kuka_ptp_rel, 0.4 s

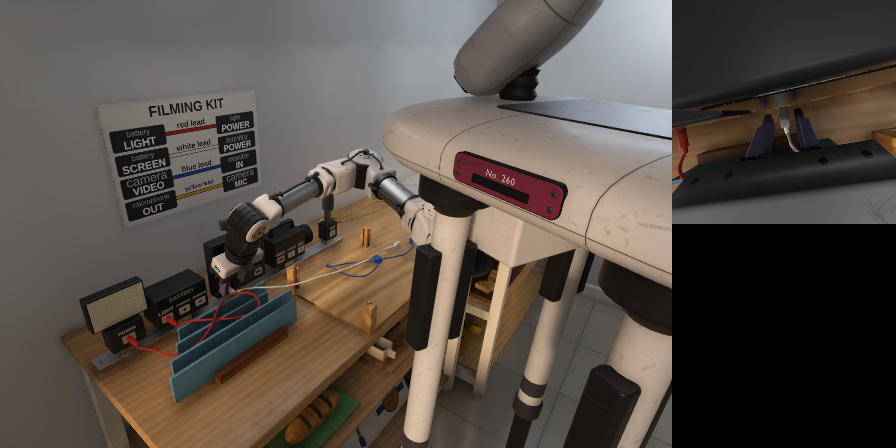R joints 3 102 -92 119 74 -85 93, 562 394 64, 40 17 -90, 42 -91 2, 29. Torso joints 549. Base. Camera -280 520 606, 82 -40 -42, -43 -90 1

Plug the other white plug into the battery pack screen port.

PTP_REL {A1 0.47, A2 0.99, A3 2.02, A4 1.06, A5 1.72, A6 -1.31, A7 0.26}
GRIP(12.9)
